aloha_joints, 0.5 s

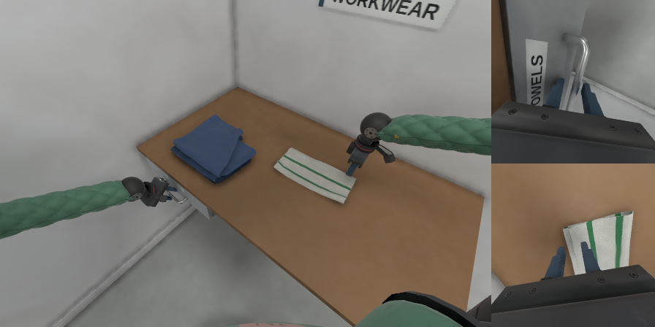R joints 78 78 -104 113 -103 68 -4, 608 -509 862, 0 0 -100, -67 74 0, 30. L joints 58 52 -97 99 56 -27 -80, 738 209 692, 38 -45 -81, -52 62 -59, 34. Torso joints 755. Base. Head -10 48. Camera 139 -16 1512, 65 -12 -75, -17 -98 0
[1.019, 0.900, -1.698, 1.726, 0.975, -0.467, -1.389, 0.31, 1.370, 1.361, -1.807, 1.977, -1.797, 1.183, -0.068, 0.28, 0.755, 0.000, 0.000, 0.000, -0.175, 0.836]

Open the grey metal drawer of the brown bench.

[1.015, 0.902, -1.694, 1.728, 0.963, -0.465, -1.384, 0.22, 1.370, 1.361, -1.807, 1.977, -1.797, 1.183, -0.068, 0.28, 0.755, 0.000, 0.000, 0.000, -0.174, 0.836]
